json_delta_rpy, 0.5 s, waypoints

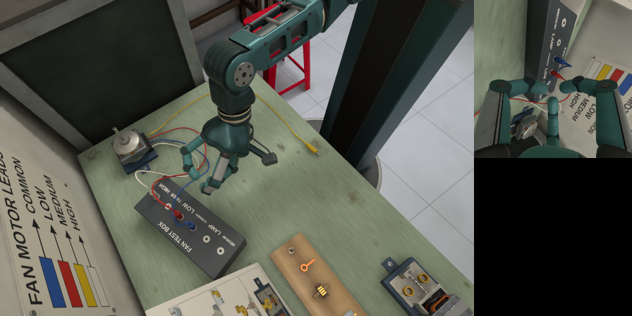R 498 120 115, 74 26 -62, 65 -4 76, 22, tips 0 -19 137, 18 10 137, -16 9 137. Base. Camera 490 364 623, -14 -45 -88, -88 47 -10

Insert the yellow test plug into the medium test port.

{"arm": {"position": {"x": -131.9, "y": -9.6, "z": 8.6}, "rotation": {"roll": 18.5, "pitch": 29.4, "yaw": -25.1}, "grip": 0.14, "thumb": {"thumb_x": 0.0, "thumb_y": -0.2, "thumb_z": -0.1}, "index": {"index_x": -1.5, "index_y": -0.7, "index_z": -0.5}, "middle": {"middle_x": 0.2, "middle_y": 0.2, "middle_z": 0.1}}, "base": {"forward": -0.1, "left": 0.0, "turn_left": 0.0}}
